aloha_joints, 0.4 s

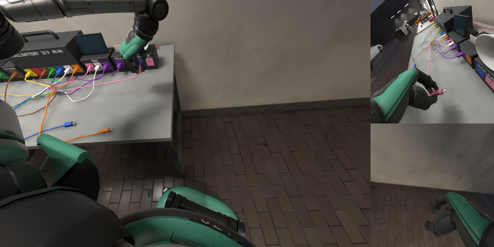R joints 149 84 -83 113 -90 109 -139, 394 -385 360, 1 1 -100, 96 -27 0, 24, tips 15 27 124, 24 66 125, 6 66 125, -10 40 66, -21 39 59. L joints 128 51 -120 94 85 -115 158, 508 378 107, 7 10 -99, 53 -85 -4, 6, tips 12 -35 124, 25 -55 126, 5 -57 126, -10 -43 56, -22 -42 51. Torso joints 176. Base. Head 21 46. Camera 163 30 385, 48 25 -84, 35 -93 -8
[2.238, 0.898, -2.093, 1.636, 1.483, -2.008, 2.756, 0.06, 0.012, -0.035, 0.124, 0.025, -0.055, 0.126, 0.005, -0.057, 0.126, -0.010, -0.043, 0.056, -0.022, -0.042, 0.051, 2.598, 1.466, -1.456, 1.976, -1.574, 1.908, -2.427, 0.25, 0.015, 0.027, 0.124, 0.024, 0.066, 0.125, 0.006, 0.066, 0.125, -0.010, 0.040, 0.066, -0.021, 0.039, 0.059, 0.176, 0.000, 0.000, 0.000, 0.371, 0.801]

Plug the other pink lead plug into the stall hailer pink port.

[2.146, 0.864, -2.101, 1.581, 1.438, -1.923, 2.758, 0.00, 0.017, -0.055, 0.117, 0.022, -0.046, 0.122, 0.005, -0.045, 0.120, -0.010, -0.043, 0.056, -0.022, -0.042, 0.051, 2.598, 1.466, -1.456, 1.976, -1.574, 1.908, -2.427, 0.25, 0.015, 0.027, 0.124, 0.024, 0.066, 0.125, 0.006, 0.067, 0.125, -0.010, 0.040, 0.066, -0.021, 0.039, 0.059, 0.176, 0.000, 0.000, 0.000, 0.369, 0.801]
